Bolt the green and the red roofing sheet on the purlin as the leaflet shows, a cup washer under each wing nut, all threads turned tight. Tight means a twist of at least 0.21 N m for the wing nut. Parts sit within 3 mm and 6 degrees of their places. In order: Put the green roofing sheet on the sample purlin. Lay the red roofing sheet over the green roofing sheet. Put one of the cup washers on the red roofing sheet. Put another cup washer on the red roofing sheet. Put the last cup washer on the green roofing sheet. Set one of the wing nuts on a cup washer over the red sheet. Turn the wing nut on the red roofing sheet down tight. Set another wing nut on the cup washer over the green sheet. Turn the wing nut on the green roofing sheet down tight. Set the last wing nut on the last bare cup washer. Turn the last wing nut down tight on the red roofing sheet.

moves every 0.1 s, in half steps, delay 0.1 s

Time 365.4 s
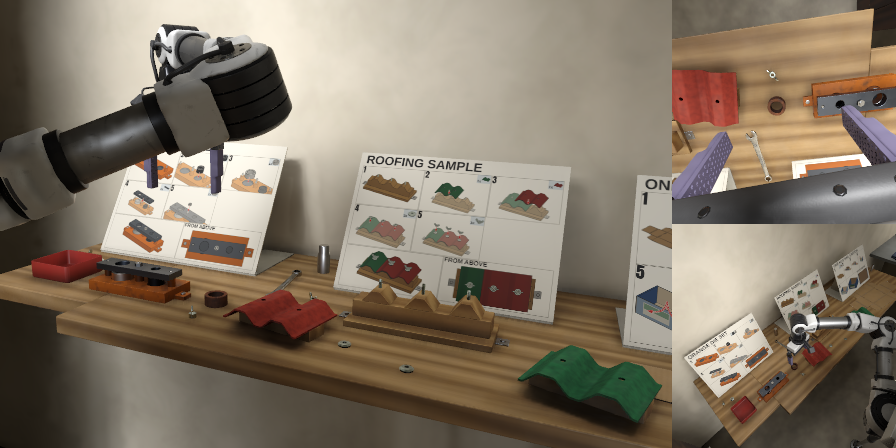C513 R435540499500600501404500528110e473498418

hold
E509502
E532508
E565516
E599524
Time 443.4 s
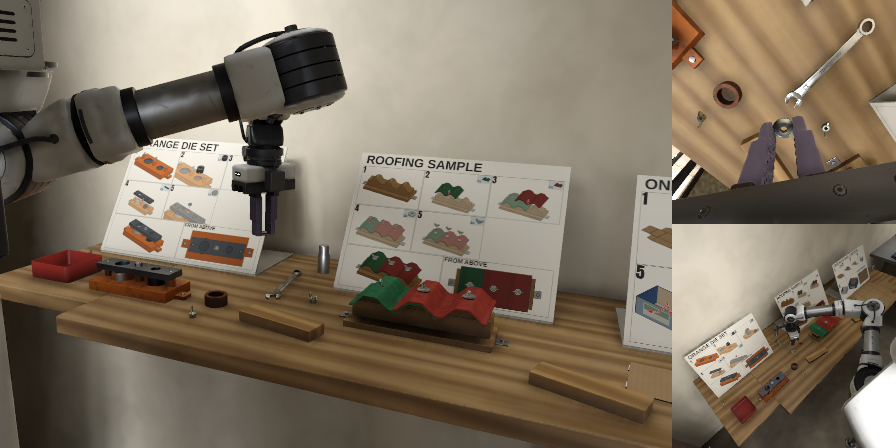C513 R472564518500600501576500565019e489492428

R598504452500512500500
R598504452500512500500
R600502450499510498500
R597502450499510498500
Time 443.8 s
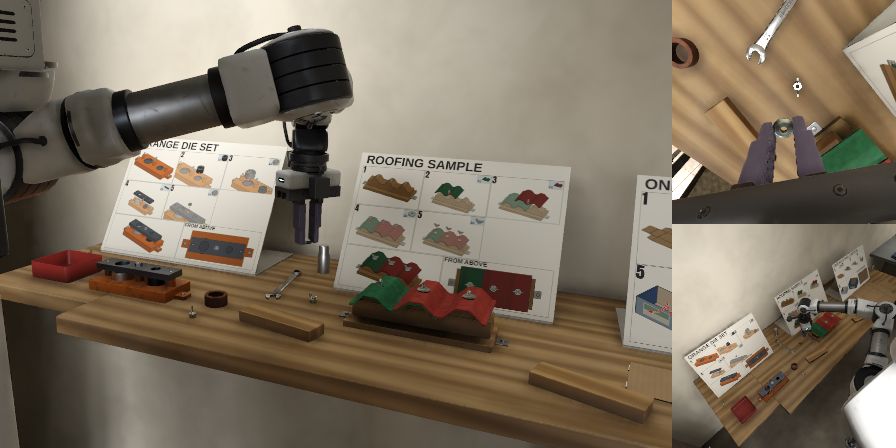C513 R495564506500600500582500557019e490494416

R597504450500512500500
R597506453500514500500
R591508455500512500500
R569518467499510498500
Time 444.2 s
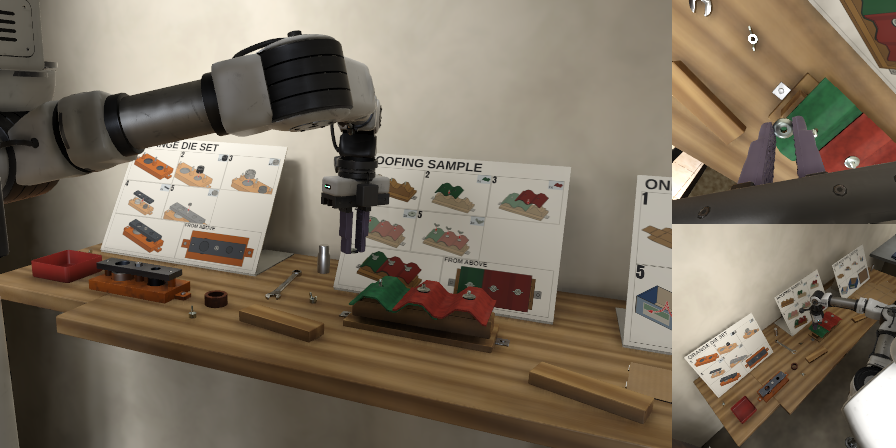C513 R513565497499600500586500550019e490496409

R544528478
R521520490
R507508496502500499500
R500500500
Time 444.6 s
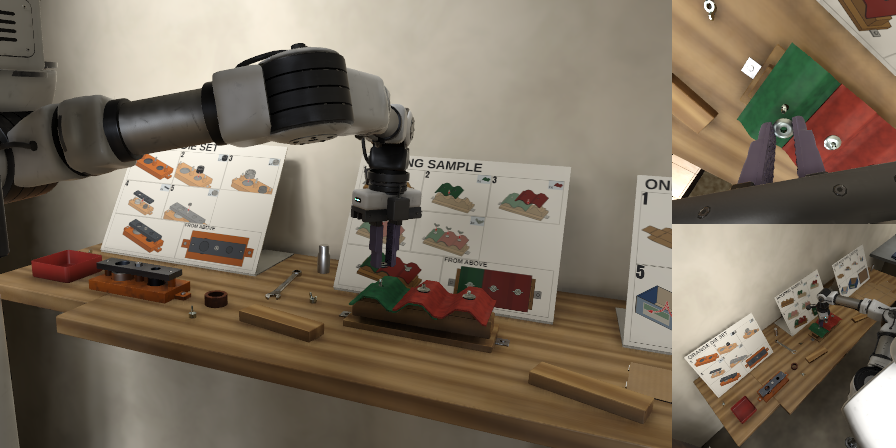C513 R522569493500600500588500547019e491499408

hold
hold
hold
R500502500
R498506501
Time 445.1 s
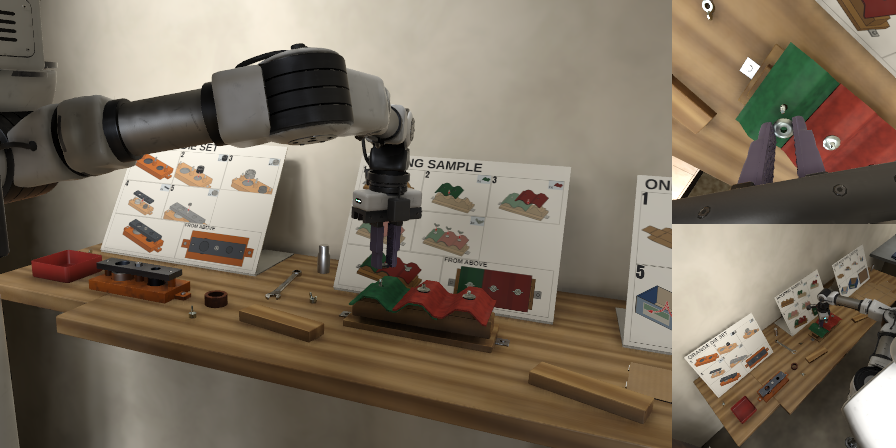C513 R522569493500600500588500547019e491499408

R498510504
R498512504
R498510501
R497510503
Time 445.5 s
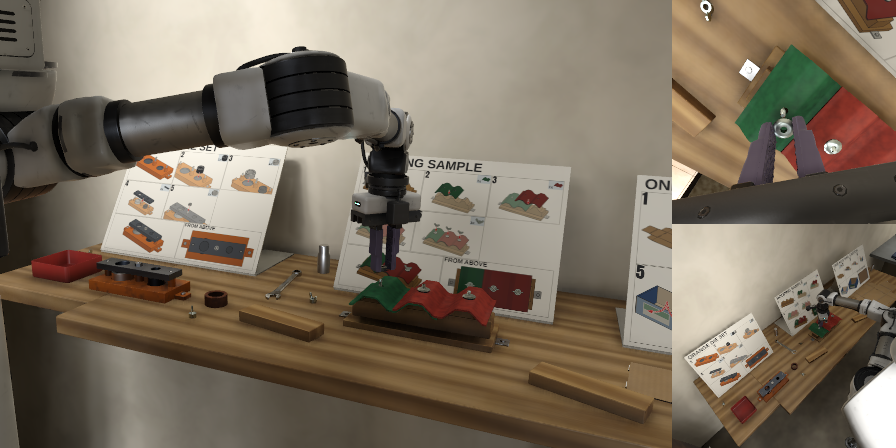C513 R521571493500600500588500547019e491500409

R498510504
R498512504
R500510503
R498510501
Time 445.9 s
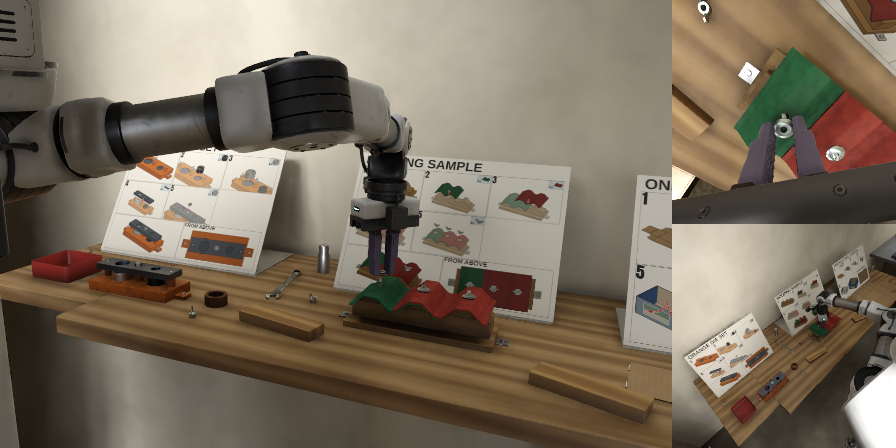C513 R521574494500600500588500547019e491501409

R500510500
R500512500
R500512500
R500512500
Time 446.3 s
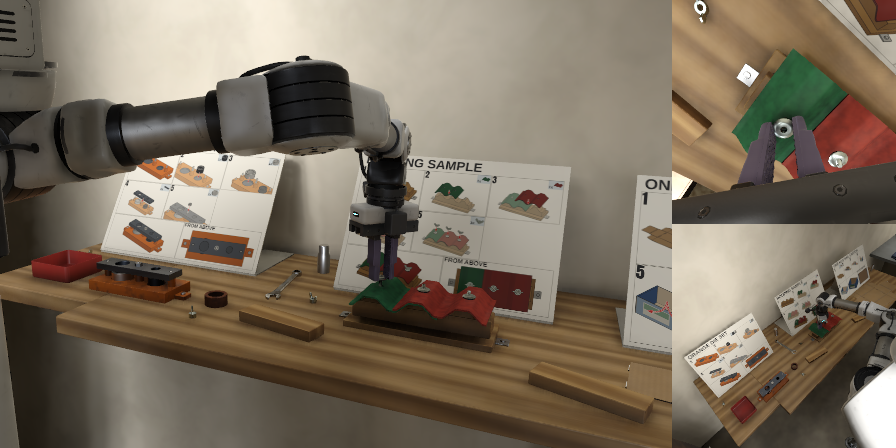C513 R521576494500600500588500547019e491502410

R500510500
R500510500
R500512500
R500512500
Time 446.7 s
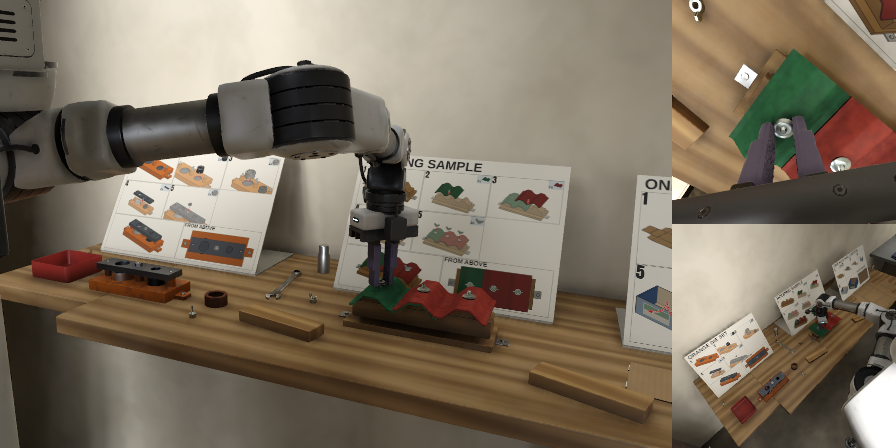C513 R521578494500600500588500547019e492503410

R500508500
hold
R500502500
hold
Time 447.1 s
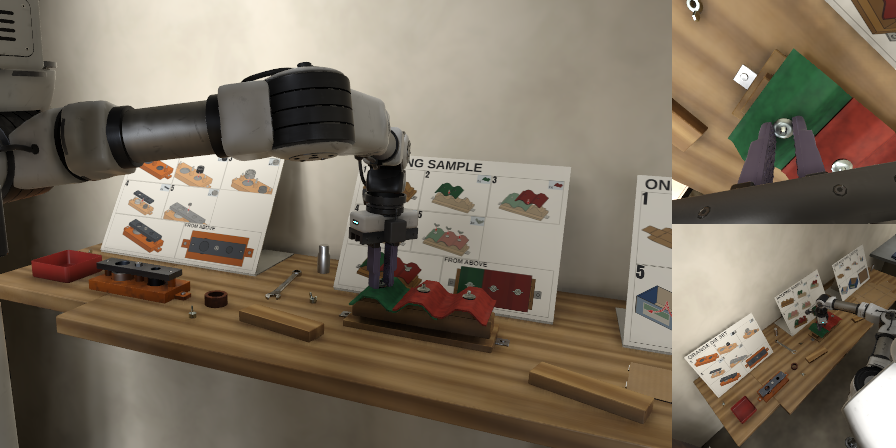C513 R521579494500600500588500547019e492503410

hold
hold
hold
hold
R500502500500500500511
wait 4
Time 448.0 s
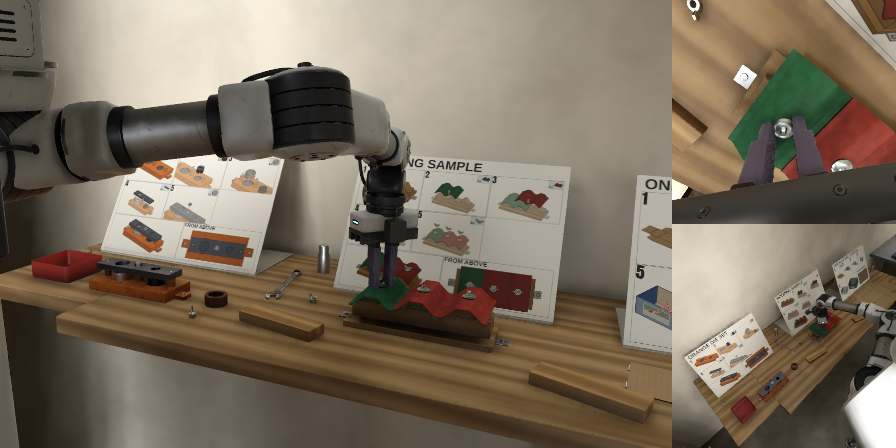C513 R521579494500600500588500547028e492503410

hold
R500490500
R500464500
R490442501500502500500
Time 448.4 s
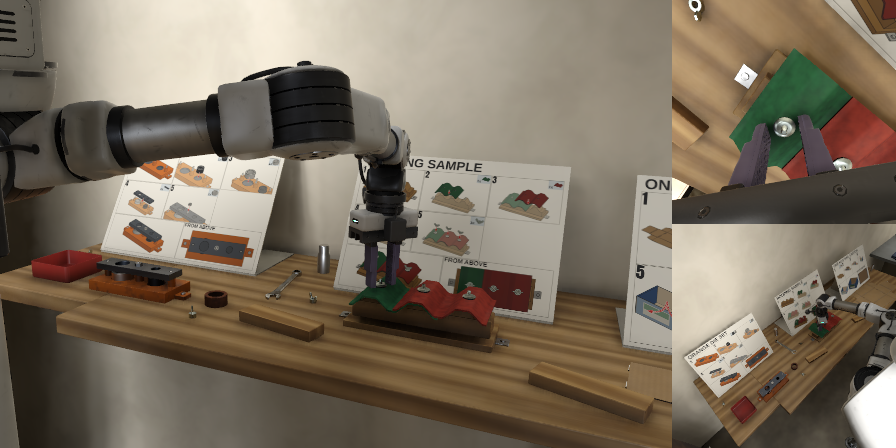C513 R521576494500600500588500547030e491502409

R466436498498504501500
R438446498498506501500
R414468498500508500500
R401486499500508500500
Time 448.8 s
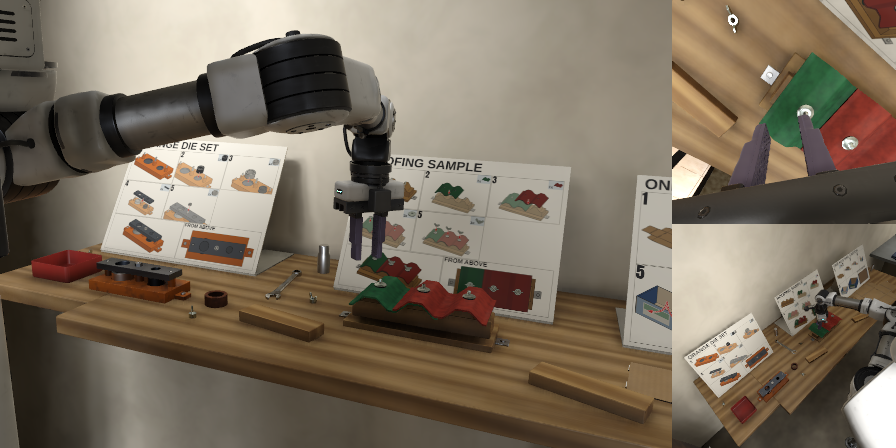C513 R506564494501600500590499543030e489494406

R397494497498508501500
R395496498498506501500
R397496497500506500500
R397498497501506502500e499498498
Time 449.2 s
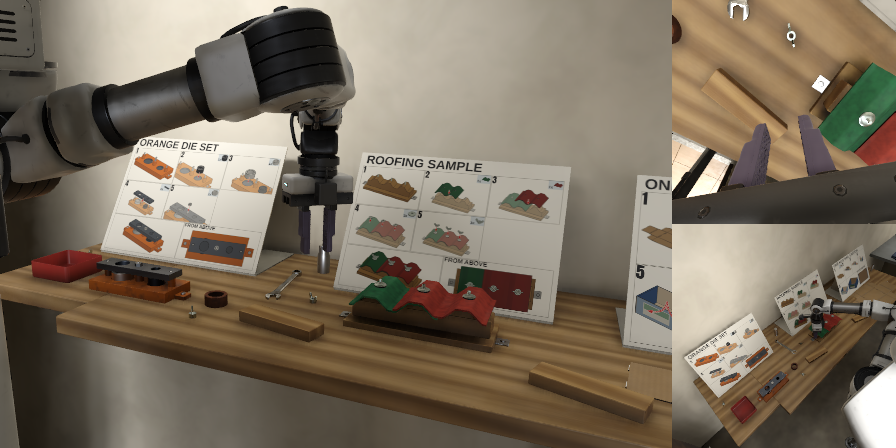C513 R487564494501600500592499539030e487489404

R397500497501506502500e505518503
R397502497498506501500e507516515
R397502497498508501500e503496524
R397504500498508501500
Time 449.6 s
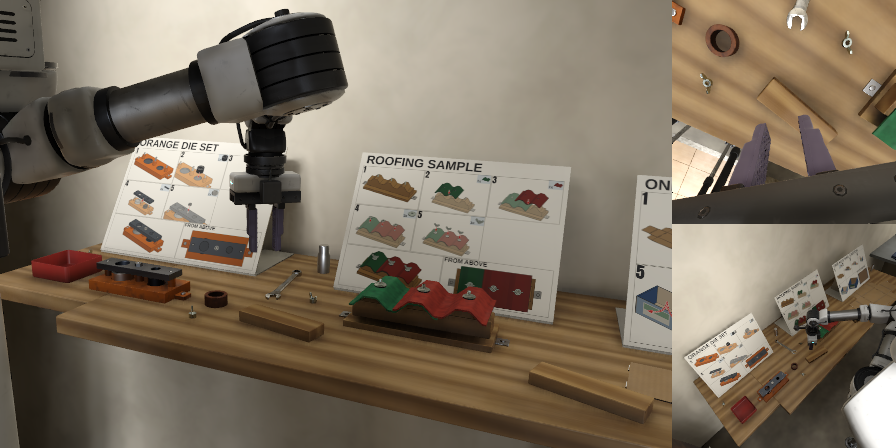C513 R465564493501600500594500534030e488490407

R397510497500506500500
R402520497501506502500
R411538498500508503500
R431560499498508501500
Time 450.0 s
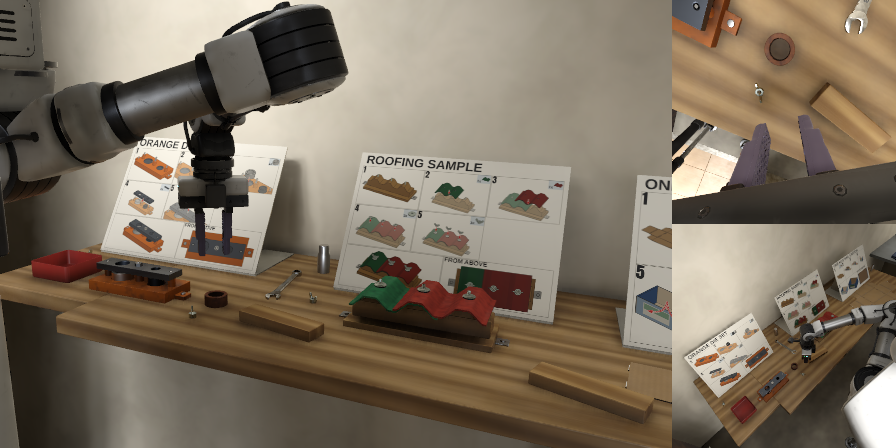C513 R442570493500600500596500529030e488488416

R459580499500508500500
R483584499501506502500
R496572498501504502500
R500550500
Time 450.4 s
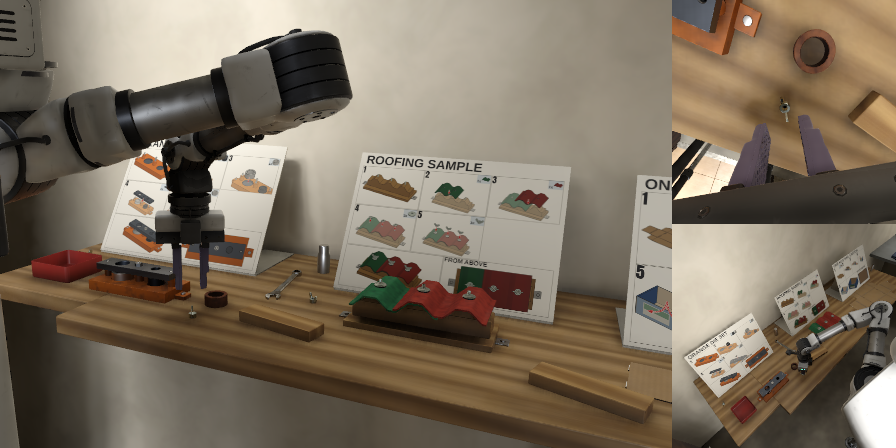C513 R439585493500600500597500525030e490495425

R500524500500502500500
hold
hold
hold
R501504502
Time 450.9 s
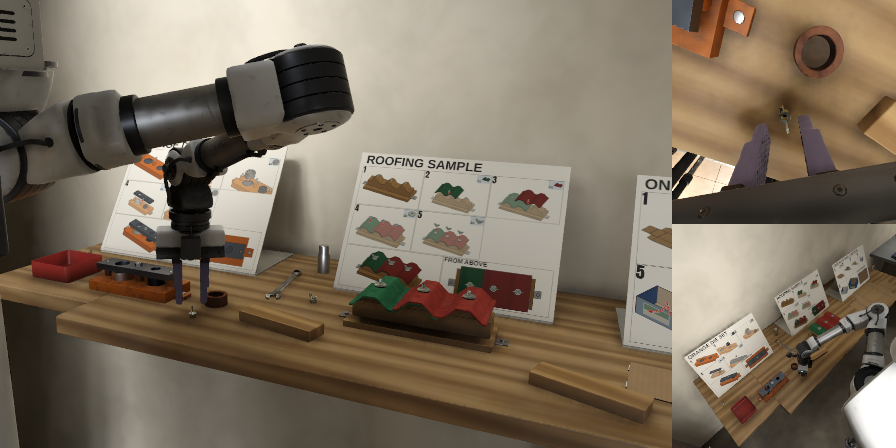C513 R439588493500600500597500524030e491497425

R501508502
R500510503
R500512503
R501512502
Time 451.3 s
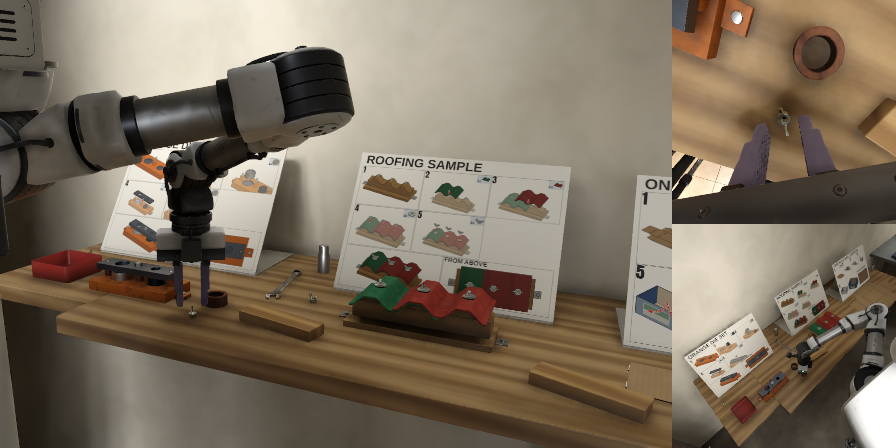C513 R439590493500600500597500524030e491499426

R500512500
R500510500
R500510500
R500512500
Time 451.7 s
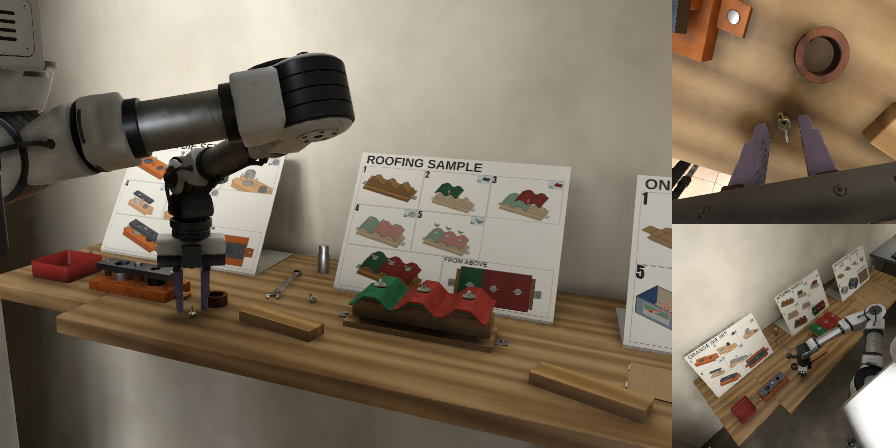C513 R439592493500600500597500524030e491500427

R500512500
R500512500
R500512500
R500510500
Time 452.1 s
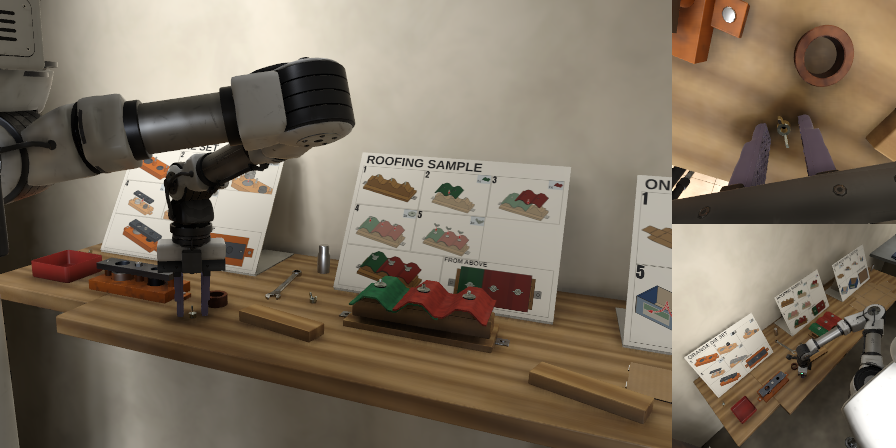C513 R439595493500600500597500524030e491501428

R500510500
R500500500
hold
hold
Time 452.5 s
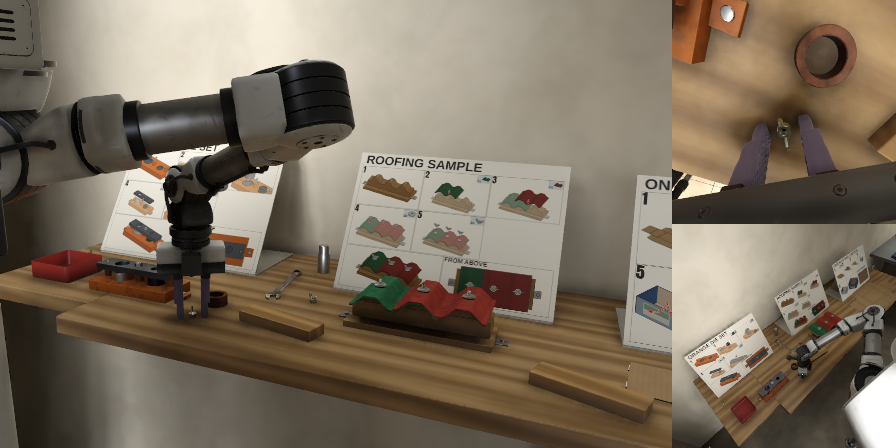C513 R439595493500600500597500524030e491501428

hold
hold
hold
R500500500500500500470
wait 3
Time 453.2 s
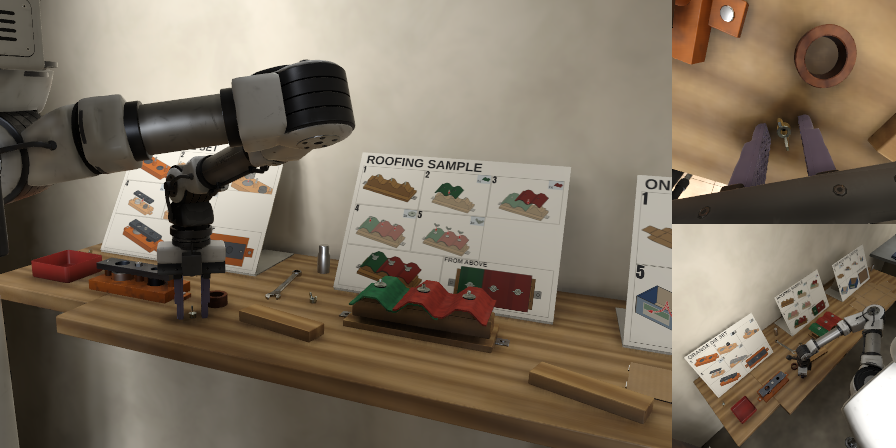C513 R439595493500600500597500524022e491501428

hold
hold
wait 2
R500474500
R500444500
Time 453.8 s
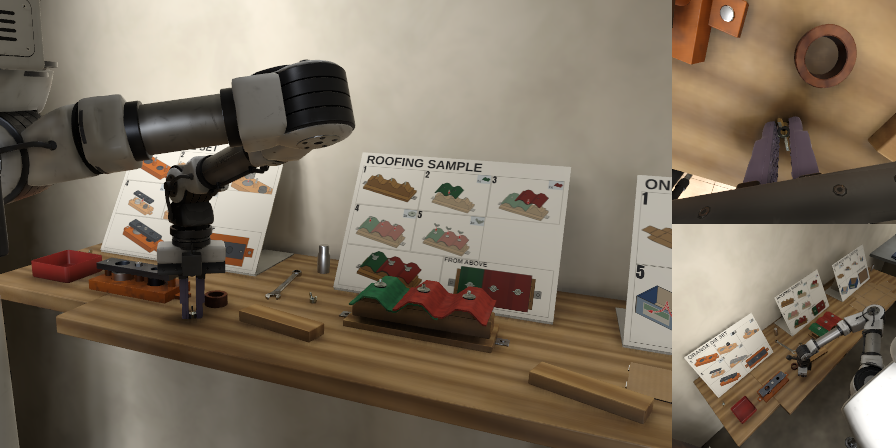C513 R439595493500600500597500524012e491500427

R500416500
R504402499
R521402500e489458457
R541412499e500496445
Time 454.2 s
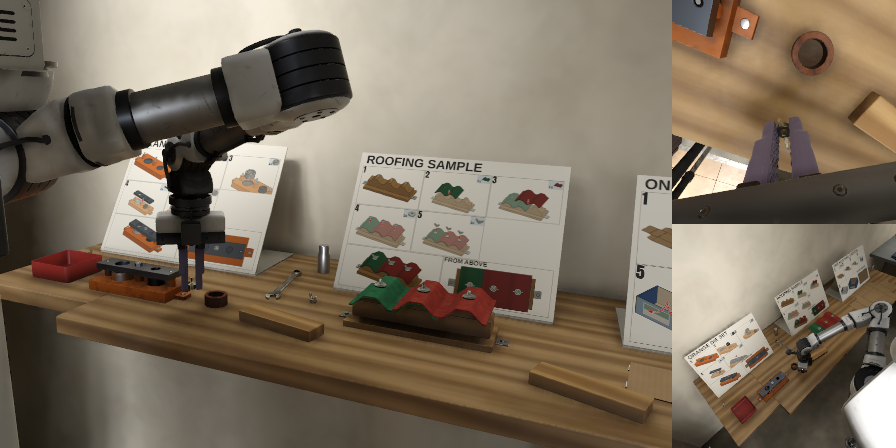C513 R441574493500600500597500524012e489490420

R571436497e503518436
R594462495
R605482493
R608492494
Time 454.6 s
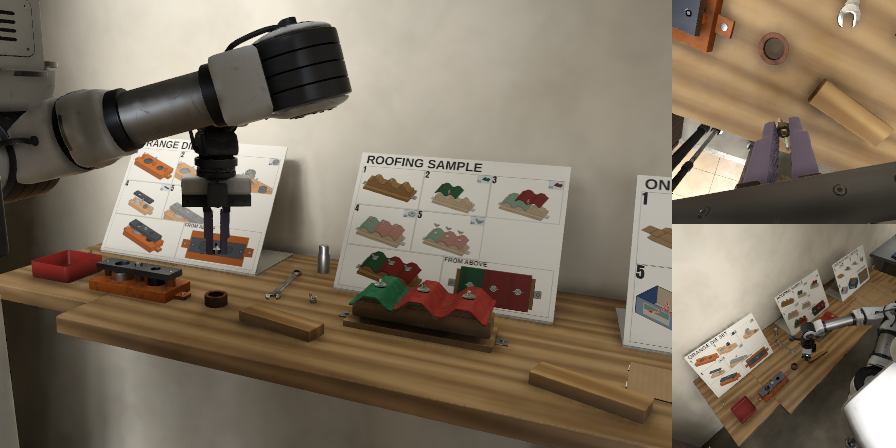C513 R456564492499600500597501524012e489493407

R608498494
R608498494
R608498494
R608498494
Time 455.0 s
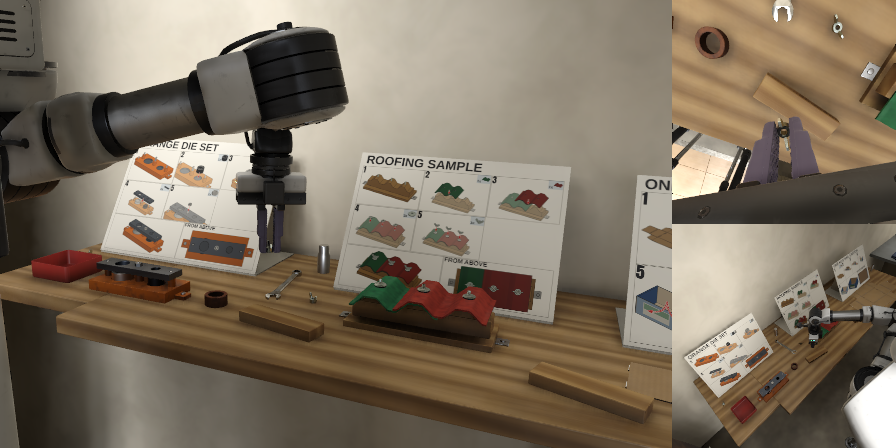C513 R482563490499600500597501524012e488495400

R607500492
R608502494502498499500
R608504494
R608504494
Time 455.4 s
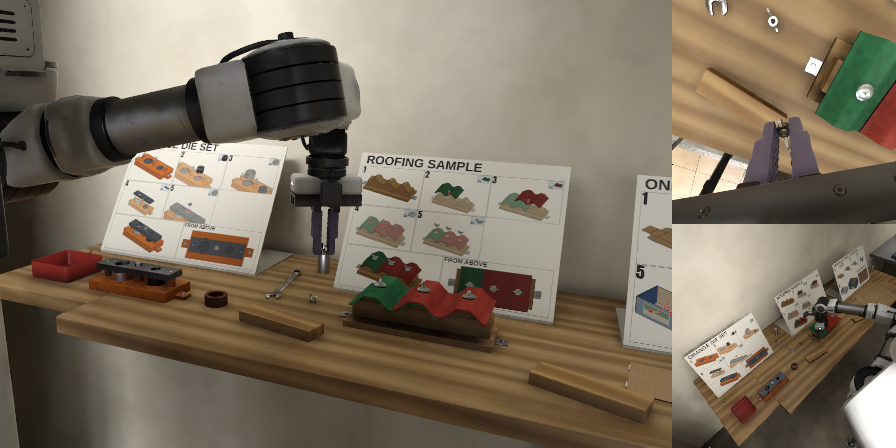C513 R502563489499600500597501525012e489498399

R607504495
R607504495
R605506493
R598510494
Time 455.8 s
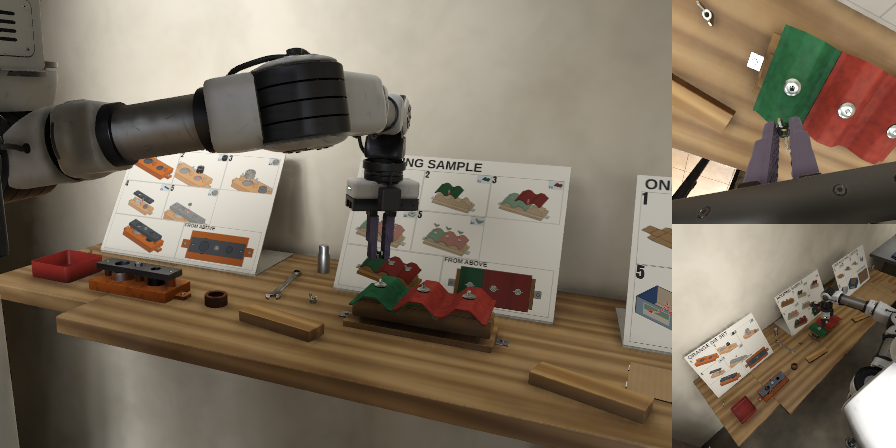C513 R524564487499600500597501525012e491502404

R575520495
R550524499
R524518500
hold
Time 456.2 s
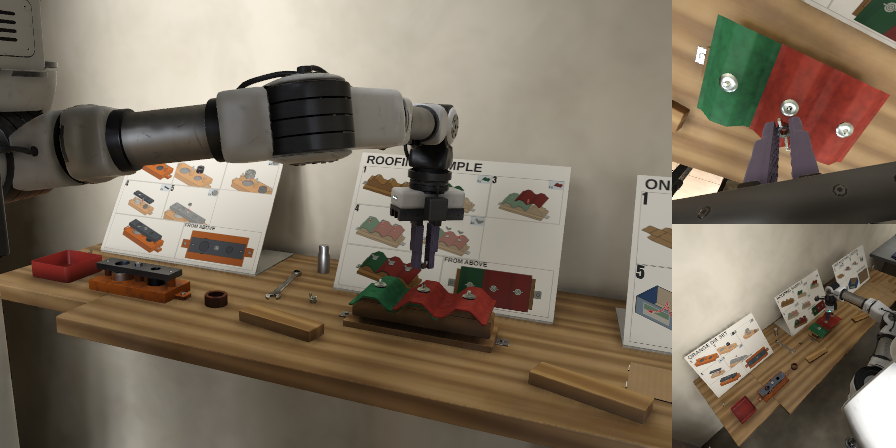C513 R539568486499600500597501525012e492505409

hold
hold
hold
R500504503
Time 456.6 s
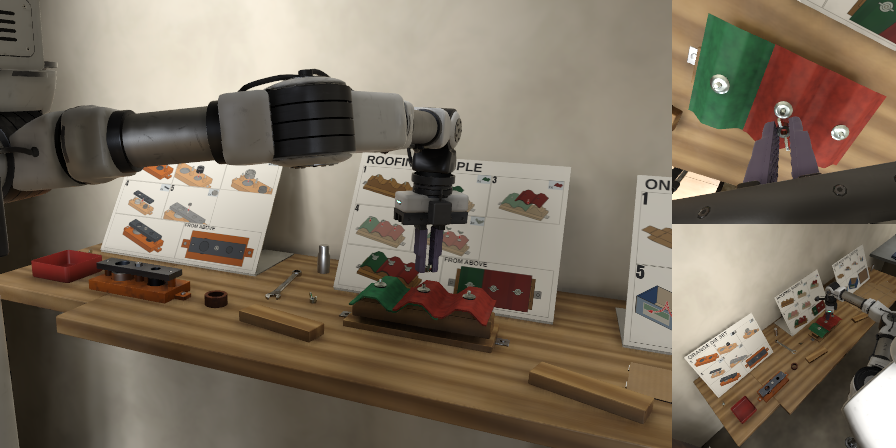C513 R539569486500600500597500525012e492505409

R500508503
R500512503
R500512503
R500510503
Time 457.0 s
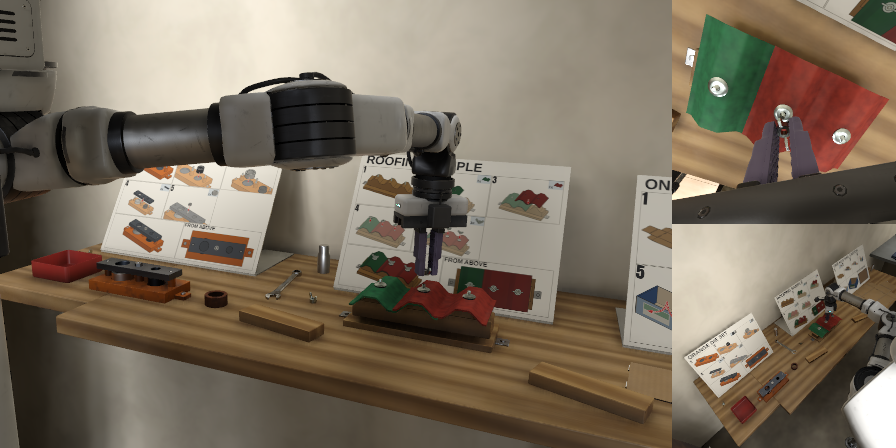C513 R539571487500600500597500525012e492507409

R500510503
R500510503
R498512501
R498512501
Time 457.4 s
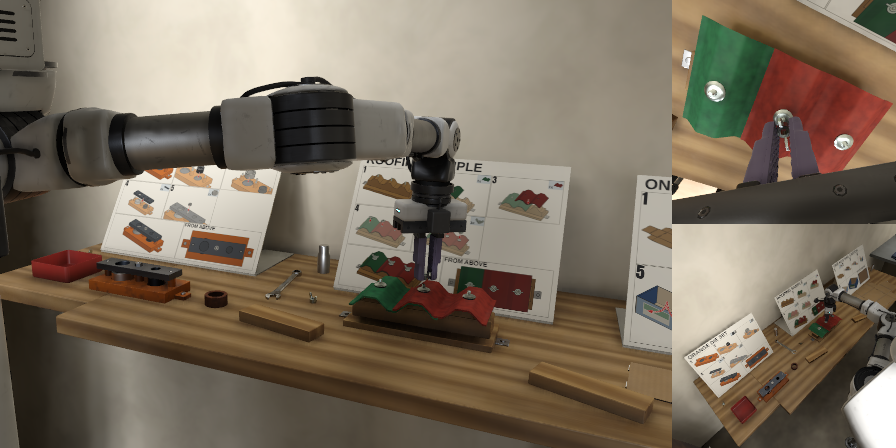C513 R539573487500600500597500525012e492508410

R500512500
R500510500
R500510500
R500512500
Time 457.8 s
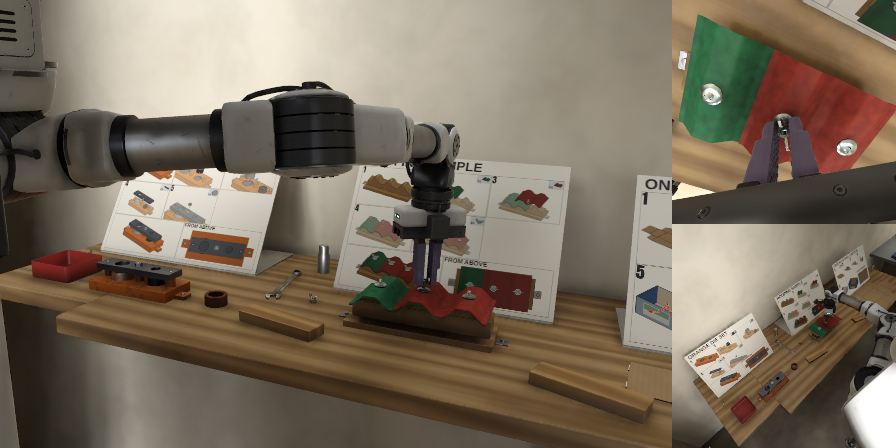C513 R538575487499600500597501525012e492509410

R503514500
R501500502500500500500
hold
hold
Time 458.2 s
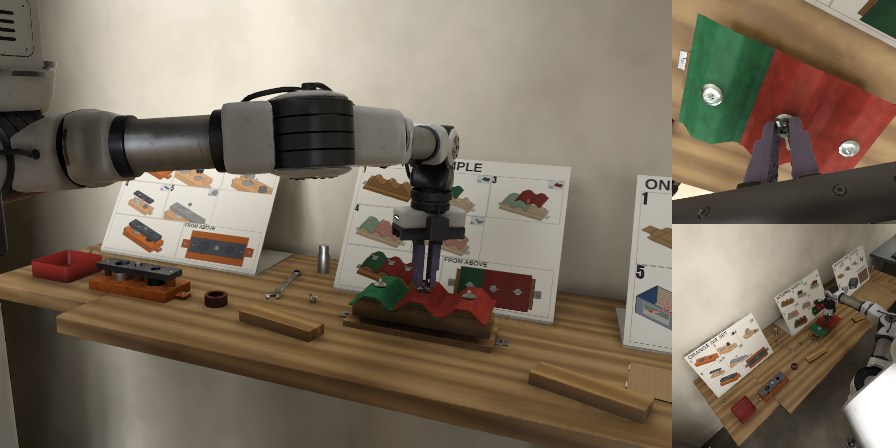C513 R538575487499600500597501525012e492509410

hold
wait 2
R503500500500546497500
R503500500500594497500
R503500500499614498500
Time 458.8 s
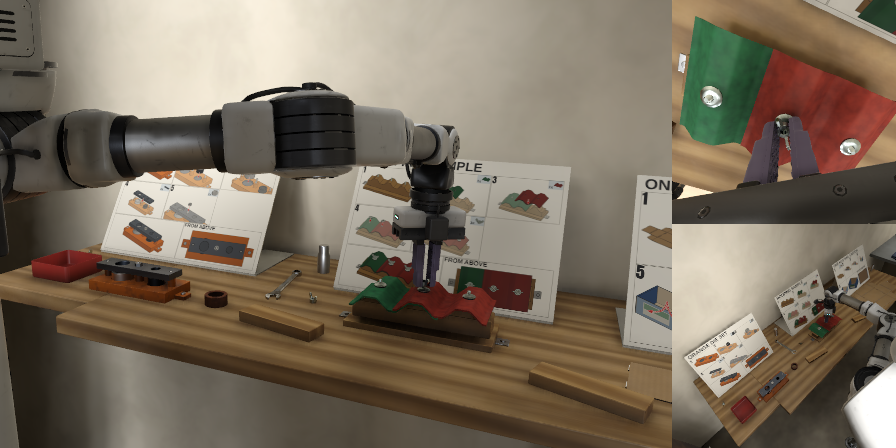C513 R538575487500600500600500503012e492508410

R503500500500616500500
R503500500499616498500
R503500500499608498500
R503498500499570498500
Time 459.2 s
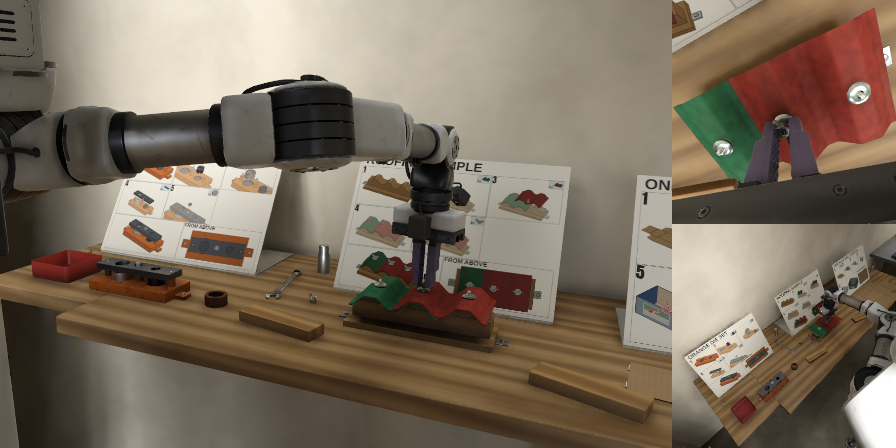C513 R538575487500600500570500428012e492506410

R503498500500528500500
R503496500
hold
hold
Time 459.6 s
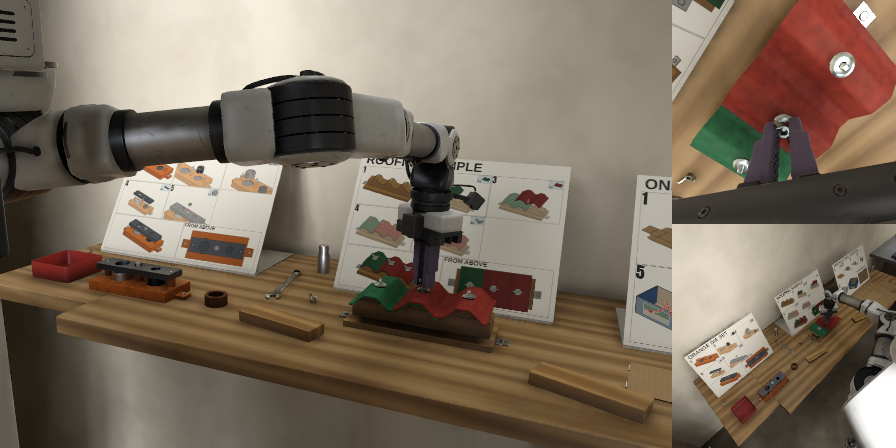C513 R538575487499600500553500415011e492505410

R500500500500500500500
hold
hold
hold
R500500500500500500519
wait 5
